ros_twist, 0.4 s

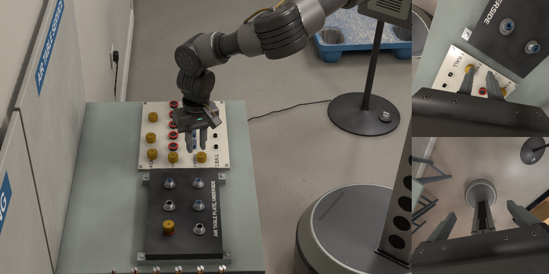R 310 -65 1236, 0 0 -100, 0 -100 0, 110. L 305 681 938, 0 0 -100, 52 85 0, 26. Camera -546 1775 2088, 47 -62 -63, -80 -60 1

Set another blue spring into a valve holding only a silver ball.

right_twist: {linear: {x: 0.000, y: 0.000, z: 0.000}, angular: {x: 0.00, y: 0.00, z: 0.00}}
right_gripper: {position: 0.110}
left_twist: {linear: {x: 0.144, y: -0.173, z: -0.023}, angular: {x: 0.00, y: 0.00, z: 0.00}}
left_gripper: {position: 0.026}
